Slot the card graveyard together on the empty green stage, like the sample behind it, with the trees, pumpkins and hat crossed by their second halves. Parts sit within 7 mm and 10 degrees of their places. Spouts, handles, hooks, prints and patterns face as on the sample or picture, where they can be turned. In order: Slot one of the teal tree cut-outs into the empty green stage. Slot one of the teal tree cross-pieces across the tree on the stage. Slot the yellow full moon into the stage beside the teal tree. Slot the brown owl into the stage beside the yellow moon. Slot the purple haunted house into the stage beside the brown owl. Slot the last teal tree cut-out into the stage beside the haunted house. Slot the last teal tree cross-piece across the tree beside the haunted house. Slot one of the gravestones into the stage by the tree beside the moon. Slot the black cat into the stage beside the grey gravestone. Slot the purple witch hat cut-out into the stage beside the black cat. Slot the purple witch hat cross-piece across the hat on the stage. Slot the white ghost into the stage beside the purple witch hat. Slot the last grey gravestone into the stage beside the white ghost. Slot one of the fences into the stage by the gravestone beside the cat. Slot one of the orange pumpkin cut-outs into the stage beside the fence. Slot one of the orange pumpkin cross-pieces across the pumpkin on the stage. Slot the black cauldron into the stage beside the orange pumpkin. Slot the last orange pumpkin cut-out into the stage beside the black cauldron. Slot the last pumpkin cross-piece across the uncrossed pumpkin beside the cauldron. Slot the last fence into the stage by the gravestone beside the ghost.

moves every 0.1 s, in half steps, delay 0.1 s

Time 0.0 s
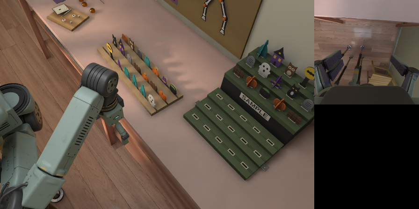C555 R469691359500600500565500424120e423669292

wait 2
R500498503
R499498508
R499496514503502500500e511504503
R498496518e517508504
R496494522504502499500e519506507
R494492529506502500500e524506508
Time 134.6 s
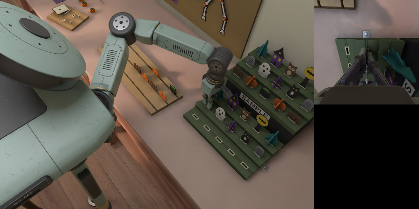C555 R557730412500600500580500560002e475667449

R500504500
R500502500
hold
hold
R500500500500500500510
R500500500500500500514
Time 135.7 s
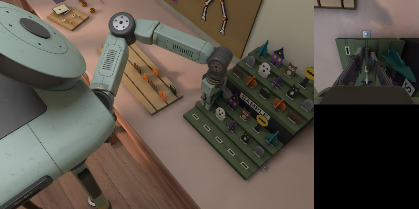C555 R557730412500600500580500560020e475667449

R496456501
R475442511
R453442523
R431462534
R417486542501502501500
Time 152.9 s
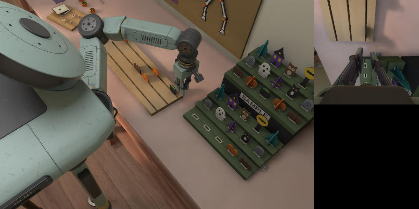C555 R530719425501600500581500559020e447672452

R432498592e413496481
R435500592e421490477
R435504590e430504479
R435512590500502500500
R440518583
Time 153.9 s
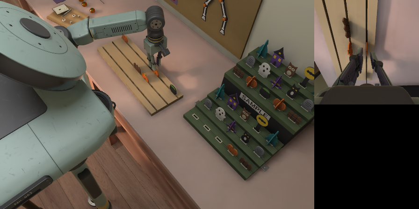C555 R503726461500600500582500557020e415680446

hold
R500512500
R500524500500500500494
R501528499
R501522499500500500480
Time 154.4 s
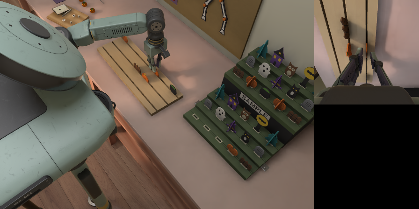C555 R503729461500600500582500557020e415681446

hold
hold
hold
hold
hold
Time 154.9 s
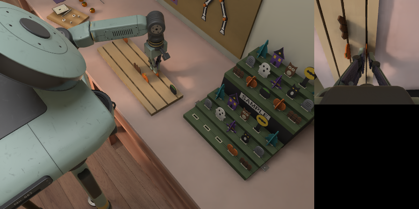C555 R504731461500600500582500557005e415682446

R500498500
R500488500
R500472500
R500450500500504500500
R503436495500508500500e506450492
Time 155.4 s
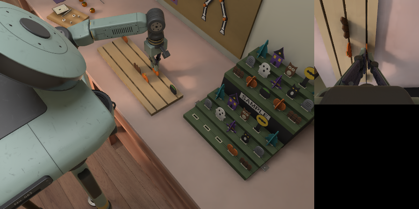C555 R504727461500600500582500557002e415681446

R522434467500518500500e519432491
R545442439500530500500e537442499
R560462420500536500500e553468512
R565480413500536500500
R565490410499536501500
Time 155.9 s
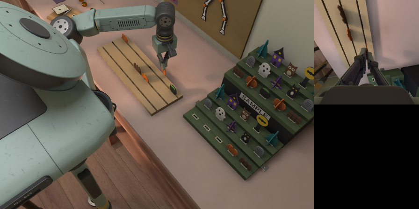C555 R514713447500600501593500536002e423668446

R566494409497536500500
R565498410499536499500
R566498409499536499500
R568496408499536499500e597502510
R565498410499536499500e599506506
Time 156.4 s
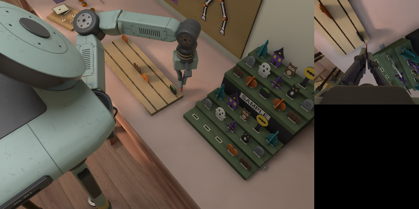C555 R531711422500600500600500503002e445665450

R566498409499536499500
R566498409500536500500
R566496412500536500500
R566496409499536499500
R565496410499536499500
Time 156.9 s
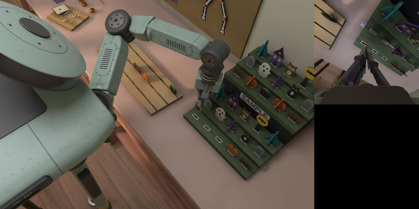C555 R550710398499600500595501469002e473664448

R565498410499536499500
R568500411499536499500
R568502408499536499500
R565508410500536497500
R560516417500536497500
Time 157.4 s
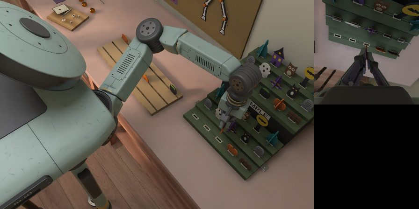C555 R567710373499600500579501439002e501663436

R542528442499536499500
R523534469499534499500
R509522489499520499500
hold
hold
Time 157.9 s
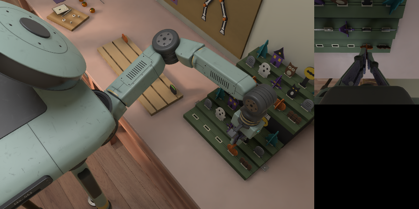C555 R575716362500600500560500420002e514668427

R500500503500500500500
hold
R500502500
R500514500
R499526501
R499530501
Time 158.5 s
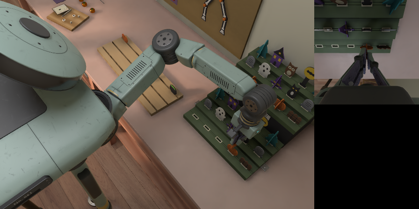C555 R575718362500600500560500420002e514669427

R500530500
R500532500
R500532500
R500530500
R500528500
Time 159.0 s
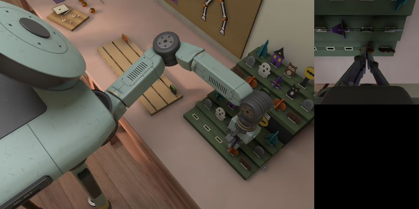C555 R575725362500600500560500420002e514672428

R500512500
R501506501
R501504501
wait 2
R501502501500500500510
R501500501500500500514
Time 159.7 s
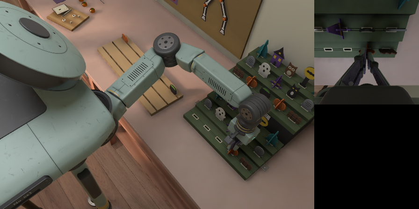C555 R575728362500600500560500420002e515673429

hold
hold
hold
R499496501
R497478503500496500500
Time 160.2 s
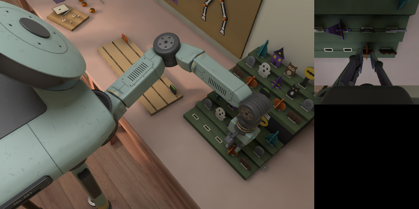C555 R575728362500600500560500420020e515673429

R492460509500490500500
R478458530501480501500
R464468550501470501500
R457480560500464500500
R452488564500464500500
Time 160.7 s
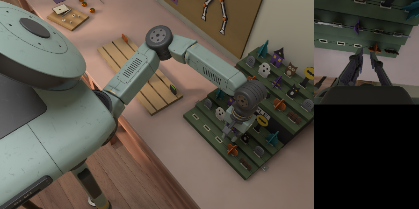C555 R570719370500600500574500432020e508668432

R452494564500466500500
R454498562500464500500
R452500564501464501500
R454498562501466501500
R452500564499464501500
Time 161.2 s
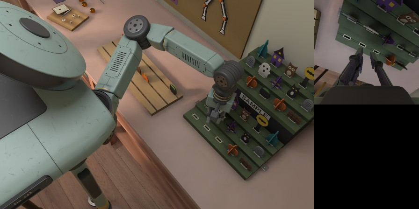C555 R557718387500600500592500461020e489666444

R452500564499464501500
R454500565501464501500
R454500565501464501500
R452500564500464500500e420492509
R451500565500464500500
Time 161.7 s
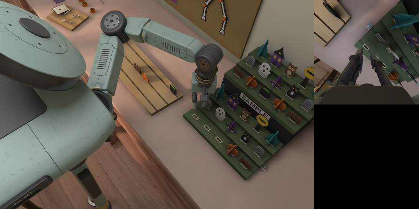C555 R544718405500600500600500494020e468666450

R452500564501466501500
R454502565500464503500
R454504565501464501500
R454506562500466500500
R454512562500464500500
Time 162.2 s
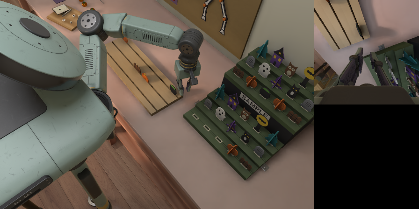C555 R531718422500600500596500527020e447666451

R457520560501464501500
R469528544501464501500
R482532524500466500500
R492522509500478500500
hold
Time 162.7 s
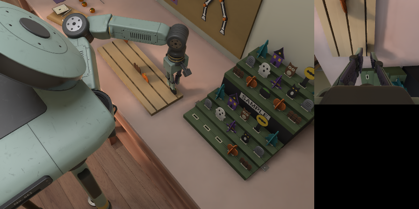C555 R522725434500600500583500556020e434668449

hold
hold
hold
R500522500
R501546501500500500494
R501550501
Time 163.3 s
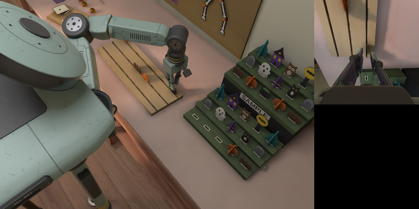C555 R522727434500600500582500557020e433669450

R500540500500500500480
R500520500
hold
hold
hold
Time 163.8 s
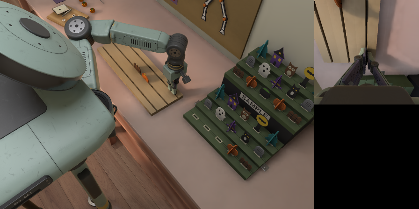C555 R523735434500600500582500557003e434673451

hold
R500498500
R500486500
R500472500
R501452499
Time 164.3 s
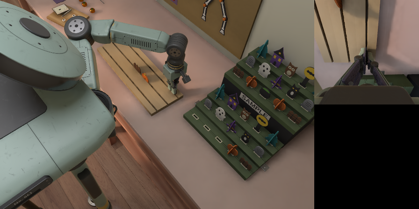C555 R523733434500600500582500557002e433671450

R506440492
R525446465
R546462435
R560480420
R566492412500498500500e597502510
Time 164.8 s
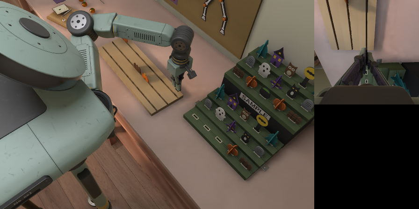C555 R528721427500600500582500557002e440665449

R563500412e600512507
R565504410499498499500e602498495
R565504413e600492486
R565504410499498499500e608518487
R563506412e607520479
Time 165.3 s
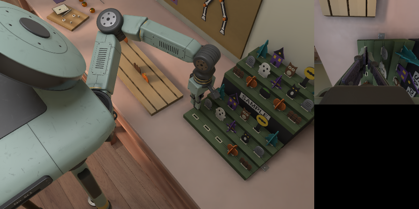C555 R547720400500600500581500559002e474665448

R565510410e604504466
R563516414501498499500e596498460
R558524421e589504459
R540532446499498499500e558510472
R520534471
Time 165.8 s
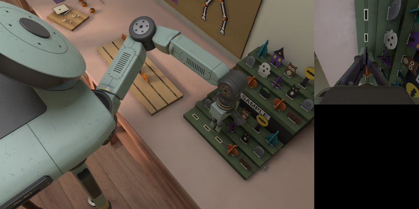C555 R563725377499600501580500560002e499666438

R508522491
R501508499
hold
hold
R500508500
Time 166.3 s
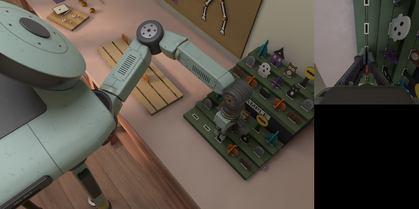C555 R565729375500600500580500560002e500667438

R500516500
R500522500
R500526500
R500528500
R500524500
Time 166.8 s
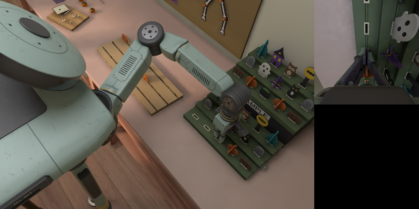C555 R565734375500600500580500560002e501670439

R500510500
R500504500
hold
hold
R500502500500500500510
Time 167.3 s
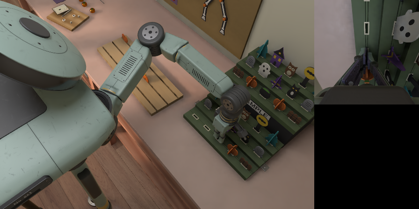C555 R565734375500600500580500560002e501670439

R500500500500500500514
hold
hold
hold
R500494503
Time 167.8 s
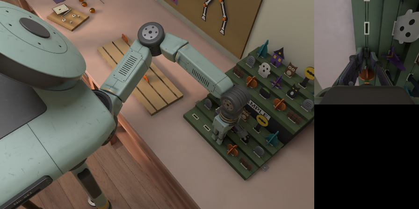C555 R565734375500600500580500560020e501670439

R499470501
R497446505
R481438527
R463442554
R444460576
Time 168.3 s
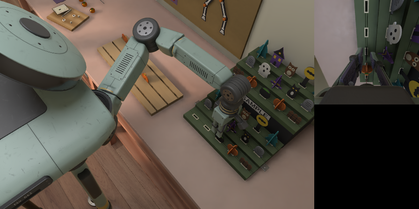C555 R562723379500600500580500560020e497666439

R438482587
R437494591
R435500592501502501500
R434500591
R434500591
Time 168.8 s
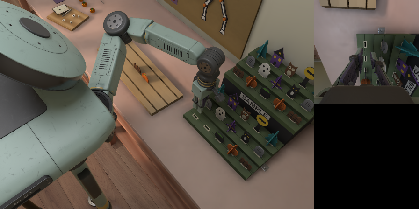C555 R545719403501600500580499560020e471666450

R434500594
R434502594
R434500594
R435500592500502503500
R435500592e415494482
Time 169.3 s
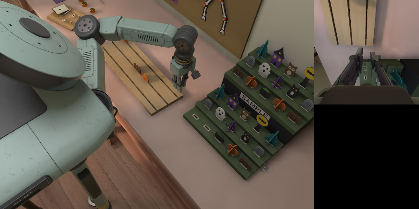C555 R527719429501600500581500559020e443673452

R437500591e418486477
R435500592e428502479
R436500594
R435500592e442498477
R435500590e446482473
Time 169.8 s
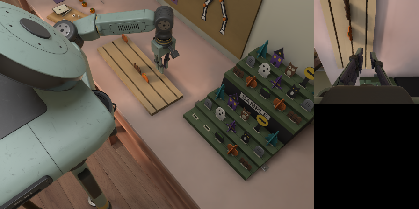C555 R509719454500600499581500559020e422674448

R434500594e455490476
R435500595501502499500
R435500592
R435500592
R435500592501500501500
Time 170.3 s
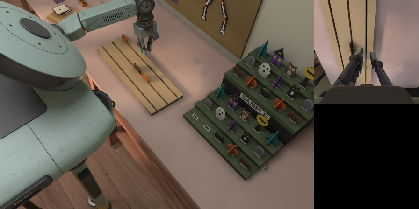C555 R491719479501600499581500558020e411674442

R437500591
R435502592
R435504592
R439512591501502501500
R444520585
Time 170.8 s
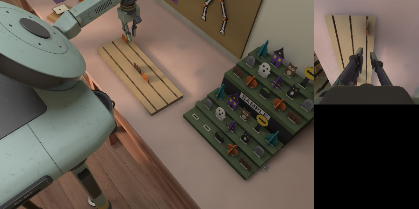C555 R473719504500600499582500558020e410677442

R460530560
R480534534
R496524514
hold
hold
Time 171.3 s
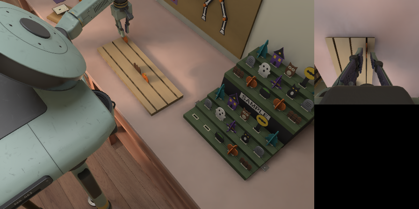C555 R466726516500600499582500557020e413680445

R500500500
R500504500
R500522500
R497540500500500500494
R497546500
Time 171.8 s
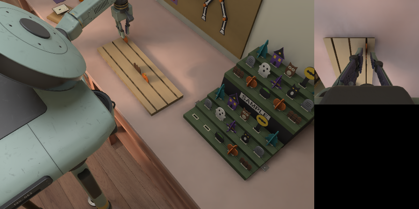C555 R465731516500600500582500557019e412683444

R500538500500500500481
R500520500
hold
R500498500
hold
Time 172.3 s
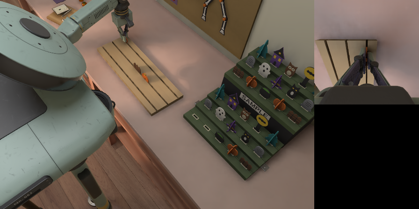C555 R465736516500600500582500557003e411685445

hold
R500498500
R500488500
R500474500
R500454500
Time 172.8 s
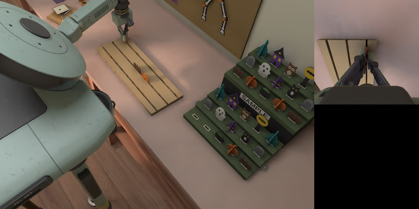C555 R465734516500600500582500557002e411684444

R505440493
R525444465
R545458436
R557476420
R562490413
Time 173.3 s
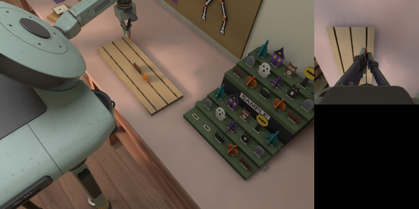C555 R472721506500600501582500557002e411677443

R565496408499498499500
R565500408
R563502412
R563502412
R565502408
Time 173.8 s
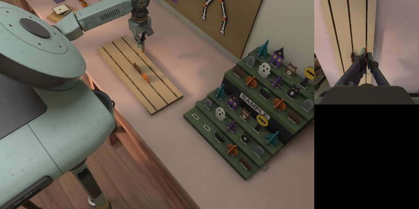C555 R489720482500600501582500558002e409675442

R565502408
R565502410
R565502410499498499500
R563502409
R563502409
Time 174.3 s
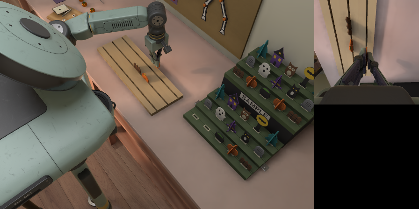C555 R508720455500600501581500559002e419671445

R563502412
R563502412
R566502409
R563502412
R562502413499498499500
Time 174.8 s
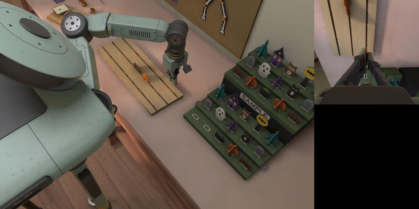C555 R524721433500600501581500559002e433667449

R562502413
R565502410e600510510
R563502412e603518508
R565504410
R563506412500498500500
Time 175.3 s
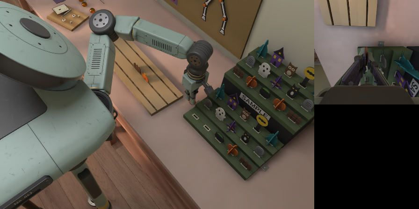C555 R541722409500600500580500559002e458665451

R562514413
R557524420e596516482
R539530444e570542494
R522534470e543542500
R508522491e514520501
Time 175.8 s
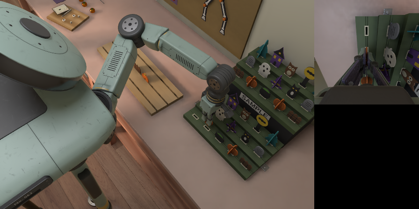C555 R554727389500600500580500560002e484667446

hold
R500500500
hold
R500502500
R499508501
R499516501
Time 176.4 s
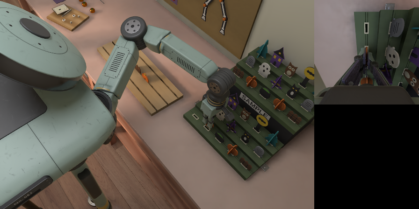C555 R555729388500600500580500560002e486670446

R500524500
R500528500
R500528500
R500522500
R500510500
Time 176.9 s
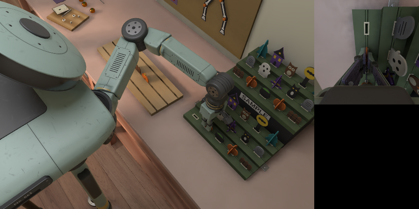C555 R555735388500600500580500560002e486672447

R500504500
hold
R500502500
hold
hold
R500502500500500500510
